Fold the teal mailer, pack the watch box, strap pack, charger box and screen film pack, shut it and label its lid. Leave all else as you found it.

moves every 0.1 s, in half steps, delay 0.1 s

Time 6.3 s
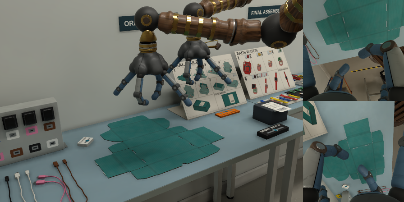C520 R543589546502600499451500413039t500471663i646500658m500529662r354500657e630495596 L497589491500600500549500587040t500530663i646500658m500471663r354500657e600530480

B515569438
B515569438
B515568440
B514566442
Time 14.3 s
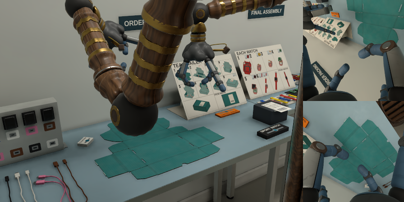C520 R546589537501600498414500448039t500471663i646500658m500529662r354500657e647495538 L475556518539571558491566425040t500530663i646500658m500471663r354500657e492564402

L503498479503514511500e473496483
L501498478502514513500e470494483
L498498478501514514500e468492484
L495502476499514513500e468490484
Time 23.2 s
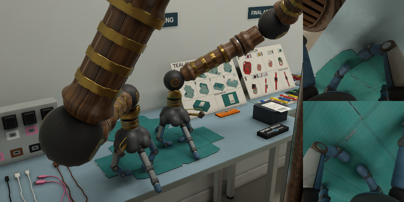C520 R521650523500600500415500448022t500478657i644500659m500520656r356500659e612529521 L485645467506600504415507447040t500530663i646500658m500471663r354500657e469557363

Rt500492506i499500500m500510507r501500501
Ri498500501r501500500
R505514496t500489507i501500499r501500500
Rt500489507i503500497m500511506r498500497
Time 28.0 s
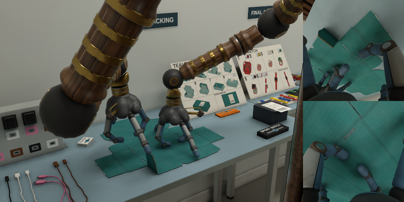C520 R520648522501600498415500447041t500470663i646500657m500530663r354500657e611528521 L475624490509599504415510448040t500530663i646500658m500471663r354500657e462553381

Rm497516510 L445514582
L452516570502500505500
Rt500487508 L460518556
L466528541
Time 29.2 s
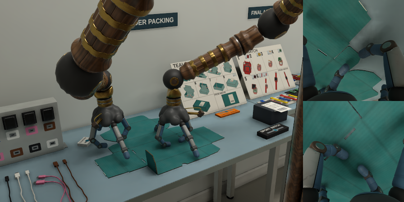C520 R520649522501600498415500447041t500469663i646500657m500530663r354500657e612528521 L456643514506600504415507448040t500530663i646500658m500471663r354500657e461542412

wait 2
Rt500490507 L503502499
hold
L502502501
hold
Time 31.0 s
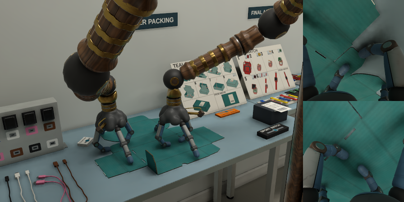C520 R520649522501600498415499447041t500470663i646500657m500530663r354500657e612528521 L459649516505600503415506448042t500532663i646500658m500471663r354500657e464543416

L507474504
L509464505t500496498
L517456510t500495498
L524454514501500498500t500494497
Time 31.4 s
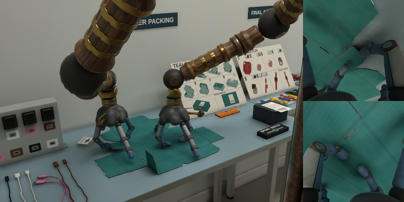C520 R520649522501600498415499447041t500470663i646500657m500530663r354500657e612528521 L460642517505600504415507448043t500533665i646500658m500471663r354500657e462542414

L533456518502500497500e494488510
Rt500494505 L542462523504500493500t500493496e497488514
L552472529505500491500t500493496e506496517
L557484534506502490500t500494498
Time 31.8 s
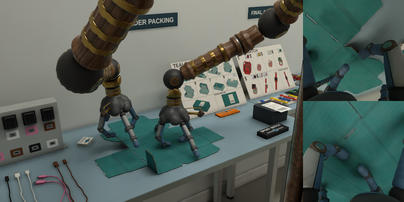C520 R520649522501600498415499447041t500470663i646500657m500530663r354500657e612528521 L466633520508600506415510447039t500529661i646500658m500471663r354500657e461541415

Rm496515510 L558494535508502486500t500498501
L555502533510500483500t500502503
L552516529510500483500t500504504
L549530527512500482500t500505504
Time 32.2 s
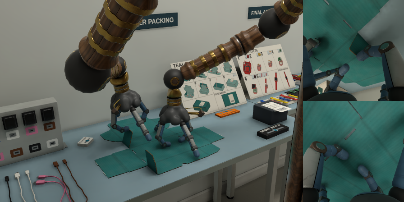C520 R521649522500600498415499447041t500470662i646500657m500531663r354500657e612528521 L480633529520597511417523449035t500525660i646500658m500471663r354500657e466542419

L538544521512500482500t500505504
Rt500494505 L528550516511500483500t500504503
L517538510509498489500
Rm496514510
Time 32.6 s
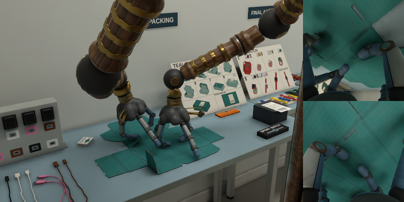C520 R521649522500600498415499447041t500470662i646500657m500531663r354500657e612528521 L486642532530594518420535451039t500530664i646500658m500471663r354500657e471545420

L498466499499500502500e484492496
Re483506493 L490424492496500507500t500501500e467484489
L471406482492500514500
L456416471489500517500t500499499
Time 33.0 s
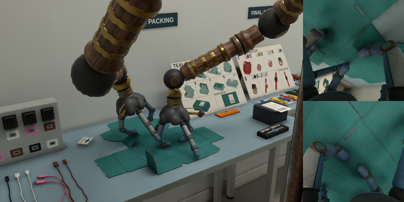C520 R521649522500600498415499447041t500470662i646500657m500531663r354500657e612527521 L483629531525595517419530450041t500531664i646500658m500471663r354500657e466543417

Rm496513510 L443448459489500517500t500499499
L434480450490502515500t500499499
Rt500495505 L438496434491502511500e470498458
L449498419492500510500
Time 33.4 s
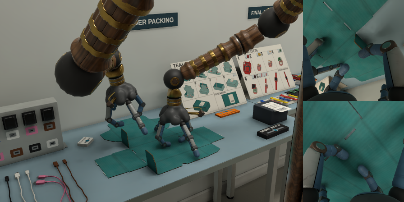C520 R521649522500600498415499447041t500470662i646500657m500531663r354500657e612527521 L470623520515598510416518449040t500530663i646500658m500471663r354500657e459542409

L463502406493500508500
L474506399493500508500
L477508393493500508500
L478510392494500506500e499522410
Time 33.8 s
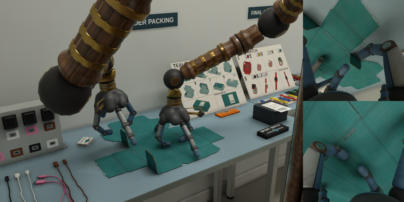C520 R521648522500600498415499447041t500470663i646500657m500531663r354500657e612527521 L464623501510599507415512448040t500530663i646500658m500471663r354500657e457546395

L480514395494500503500
Rt500495504m496512510 L483518403494500503500
L487520420
L492524436496500503500
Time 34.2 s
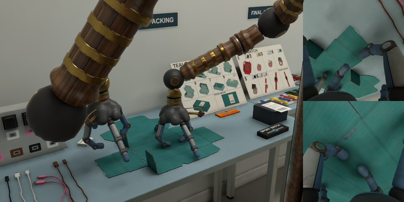C520 R520649522500600498415499447041t500470663i646500657m500530663r354500657e612528521 L460627480507600505415508448040t500530663i646500658m500471663r354500657e459551374

L499538449
L506552460
L512566470
Rt500496504 L515568476
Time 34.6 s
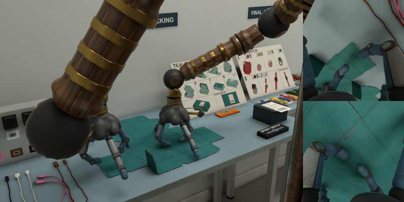C520 R520649522500600498415499447041t500470662i646500657m500530663r354500657e612528521 L459636469506600504415507448040t500530663i646500658m500471663r354500657e463554364

L510544485
hold
L502500501
hold
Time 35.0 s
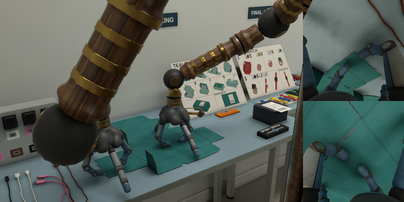C520 R520649522500600498415499447041t500470662i646500657m500530663r354500657e611528521 L461644467506600504415507448040t500530663i646500658m500471663r354500657e466556362

hold
Rt500497504
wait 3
L503514502
L505530503
Rm496512509 L510526503
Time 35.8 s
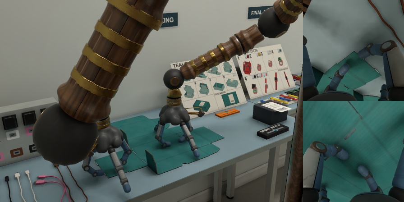C520 R520648522500600498415499447041t500470663i646500657m500530663r354500657e612528521 L461646467506600504415507448040t500530663i646500658m500471663r354500657e467557363

L510514503
L512506507
Rm496511509 L513502510
L514500508
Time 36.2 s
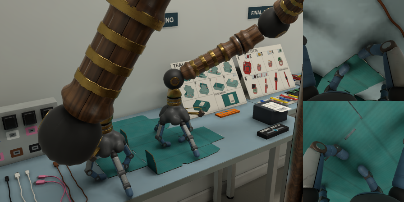C520 R521648522500600498415499447041t500470663i646500657m500531663r354500657e612528521 L463649468506600504415507448039t500530663i646500658m500471663r354500657e468557364

Rt500497503 L510498506
L507490504
L507478504
L509466505t500497498
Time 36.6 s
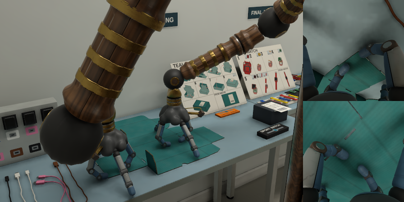C520 R520648522500600498415499447041t500470663i646500657m500530663r354500657e612528521 L464648469506600504415507448042t500532664i646500658m500471663r354500657e468557364

L514460508t500496498
L521456512501500498500t500495497
L530454517502500497500t500494497
Rt500498503 L540456522503500495500t500492496
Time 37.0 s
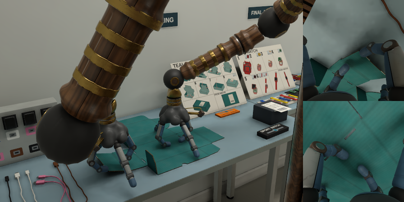C520 R520648522500600498415499447041t500470663i646500657m500530663r354500657e612528521 L466640470506600504415507447044t500534665i646500658m500471663r354500657e467557364

L538462521503502495500t500492496
L507478504504502493500t500492496
L471500482504500493500t500497499
Rm496510509 L450532470504498493500t500502501
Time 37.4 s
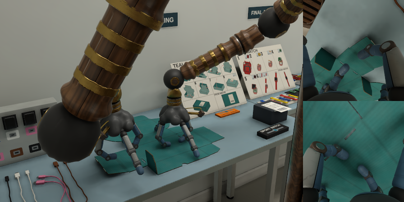C520 R521648522500600498415499447041t500470662i646500657m500531663r354500657e612528521 L470632472510599506415512448036t500526661i646500658m500471663r354500657e466556363

L456562471504500493500t500504502
L476568485505500491500
L500554500506500490500
L522526514506500490500
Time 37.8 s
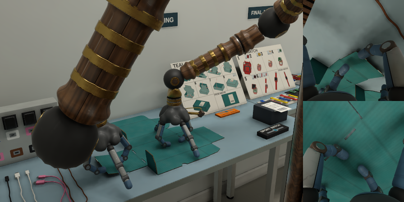C520 R521648522500600498415499447041t500470663i646500657m500530663r354500657e612528521 L462643468515598509416518448039t500529662i646500658m500471663r354500657e467557360

L533498523507500492500
L534466526507500492500
L526440523505500491500
Rt500498503m497509508 L527422529505500491500
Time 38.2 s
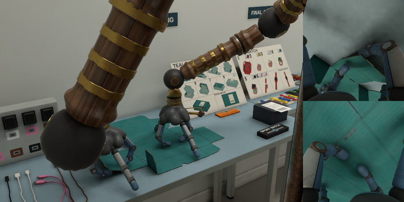C520 R521648522500600498415499447041t500470662i646500657m500531663r354500657e612528521 L468644472522597514418526450040t500530663i646500658m500471663r354500657e470558361

L535416536505500491500
L550420542505500491500
L564430545505500491500
L579446551504500493500
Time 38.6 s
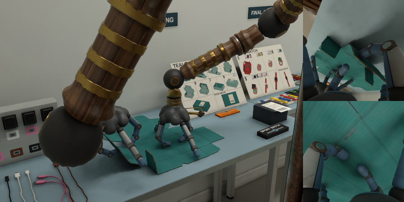C520 R521649522500600498415499447041t500470663i646500657m500530663r354500657e612528521 L477624480529594518420534450040t500531663i646500658m500471663r354500657e469558365

L585462552503500495500
L567474540t500499500
L538478519499500502500t500498500
L488470493498500508500
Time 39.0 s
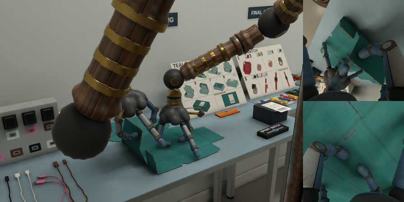C520 R521649522500600498415499447041t500470662i646500657m500531663r354500657e612528521 L492616490531593519421536451040t500530663i646500658m500471663r354500657e471559373

L451456477492500514500
Rt500498503 L450428486489500517500
L470412504489502517500t500500499
L490438510493502512500t500501500
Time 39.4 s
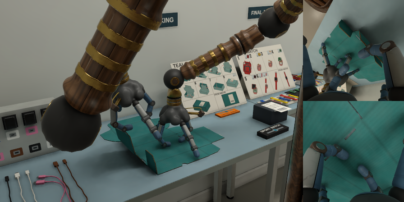C520 R521648522500600498415499447041t500470662i646500657m500531663r354500657e612528521 L485607487523596514418527449039t500529663i646500658m500471663r354500657e464555374

Rm496508508
hold
hold
hold
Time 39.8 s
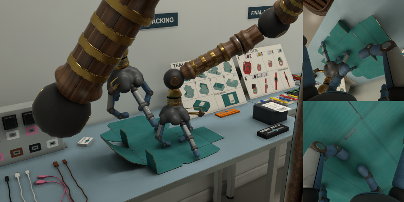C520 R521649522500600498415499447041t500470662i646500657m500531663r354500657e612528521 L483599488518598511417521449039t500529663i646500658m500471663r354500657e460552379

hold
hold
L500502500
hold
hold
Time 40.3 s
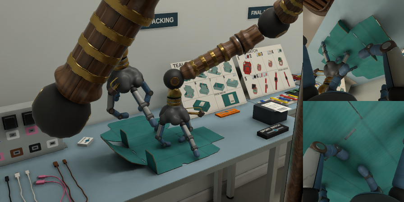C520 R521649522500600498415499447041t500470662i646500657m500531663r354500657e612528521 L483599488518598511417521449039t500529663i646500658m500471663r354500657e460552379

Rm497507508
hold
R508520498
R508508498
R510498499
R509490500
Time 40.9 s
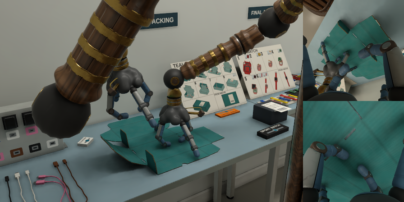C520 R521648522500600498415499447041t500470664i646500657m499530664r354500657e612527522 L483599488518598511417521449039t500529663i646500658m500471663r354500657e460552379

R515478497t500501499m498506504 L505510503
R530466491500500500500t500501498m499504502 L511532513
R546462487501500503500t500501498m502496496 L516554520498500503500
R561470486m503494494e565484515 L520568525494500506500
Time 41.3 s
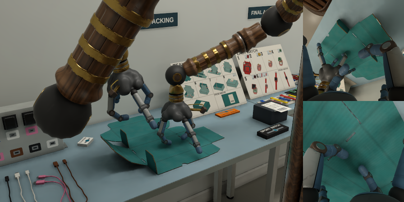C520 R524644522501600498415500447047t500470664i646500657m497537670r354500657e617526524 L483603489518598511417521449039t500529663i646500658m500471663r354500657e461552379

R568482485498500503500m502494494e568488510 L521576528492500510500
R574494486e573494504 L524582531493500512500
R576504483498500503500e573500497 L525582532492500514500
R575510484498500503500i500500501 L527580533492500514500
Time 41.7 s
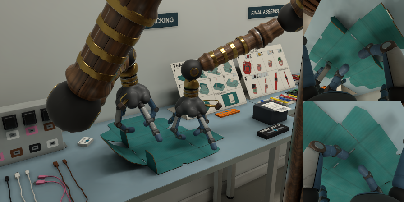C520 R538639519498600498415497448041t500470663i646500657m499531664r354500657e633523526 L488619496512599505415513448039t500529663i646500658m500471663r354500657e464553388

R570514486498500503500 L528574536493500512500
R565518486 L527570533494500510500
R558516486499500502500 L521564528497500510500
R549510486 L514560519
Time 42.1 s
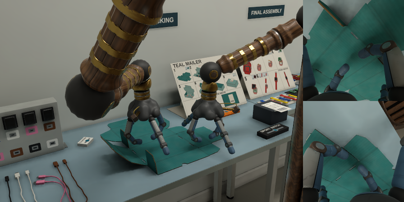C520 R553642516495600497415494448041t500470663i646500657m499530663r354500657e649524524 L493636503504600498415502448039t500529663i646500658m500471663r354500657e469552403

R535504487 L509544509e513498526
R514500492500500500500 L503520502
hold
hold
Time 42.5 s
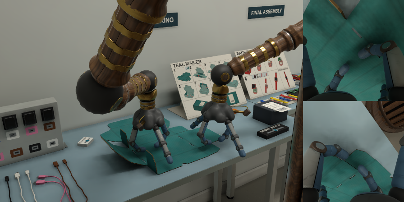C520 R561644514494600497415493448041t500470663i646500658m499530663r354500657e656523522 L495645506501600497415500448039t500529663i646500658m500471663r354500657e472552408

L499500497500500500500
hold
hold
hold
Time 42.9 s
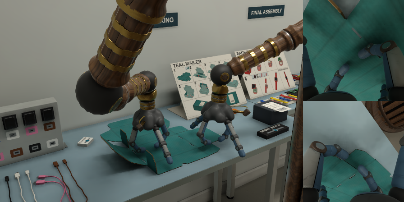C520 R561644514494600497415493448041t500470663i646500658m499530663r354500657e656523522 L495646506501600498415500448039t500529663i646500658m500471663r354500657e472552408

hold
R499500497 L500496496
hold
hold
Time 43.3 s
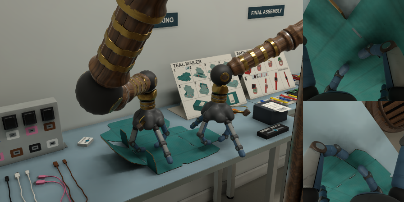C520 R561644514494600497415493448041t500470663i646500658m499530663r354500657e656523522 L495645506501600498415500448039t500529663i646500658m500471663r354500657e472552408

hold
L499510497
L497520496
L499524497
L497522496
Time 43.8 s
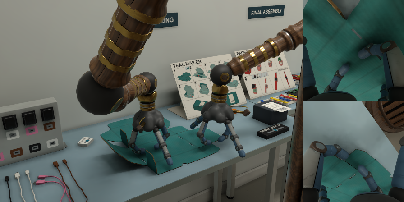C520 R561644514494600497415493448041t500470663i646500658m499530663r354500657e656524522 L495648506501600498415500448039t500529663i646500658m500471663r354500657e473552408

L497514496
hold
L499514497t500500501i499500501m500501501r501500501
Lt500498500i495500504m500504499r505500505
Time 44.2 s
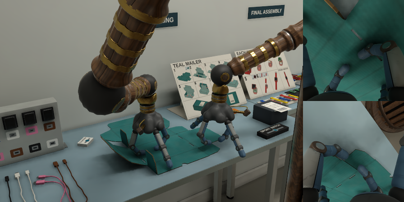C520 R561644514494600497415493448041t500470663i646500658m499530663r354500657e656524522 L495649506501600498415500448038t500529661i646500658m500471661r354500657e474552408

Lt500496499i493500506m500507497r508500506
Re508518486 Lt500495498i492500506m499508496r508500506
Re518538467 L500510496i492500506m499506498r508500506
Re521550454 Lt500500501i492500506m500501500
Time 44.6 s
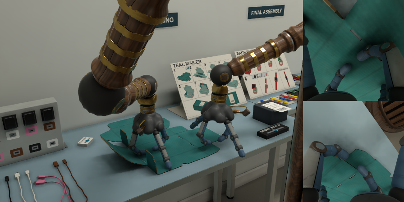C520 R560644514494600496415493448041t500470663i646500658m499530663r354500657e658527519 L495650506500600499415500448026t500524658i641500662m500479657r355500658e474553408

Re519550453 Lt500506505i504500496m500492505r499501499
Re516550451 Lt500508506i506500495
Re512548449 Lt500509506i506500495m500492505r499500499
Re508546449 Lt500510507m500491506
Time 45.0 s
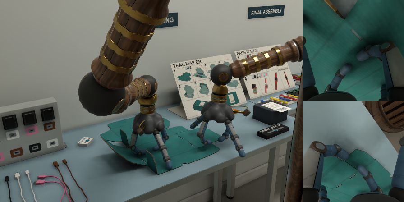C520 R561644514494600496415493448041t500470663i646500658m499530663r354500657e662535511 L495650506501600498415500448029t500525659i645500658m500476659r354500657e474553408

Re504546447 Lt500510507m500491506r499500500
Re501546445 Lt500510508i499500501m500490507
Re498544446 Lt500510508m500490507
Re494542449 Lt500511508m500489507r501500501
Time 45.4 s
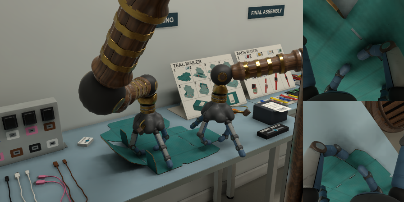C520 R561644514494600496415493448041t500470663i646500658m499530663r354500657e664545499 L495649506501600498415500448033t500527660i647500657m500474660r353500657e474553409

Lt500511508m500489507
Re495510488 Lt500511508m500488507
Lt500511508
Lt500511508m500488507
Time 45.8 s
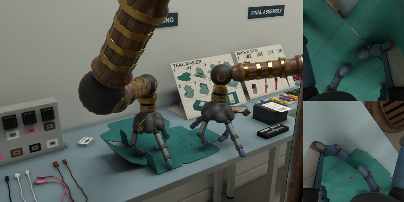C520 R561644514494600497415493448041t500470663i646500658m499530663r354500657e664551492 L495649506501600498415500448037t500528662i646500658m500472661r354500657e474553409

Lt500512508
Lm500489507
R497506496
R496520495 Lt500512508
R494526494
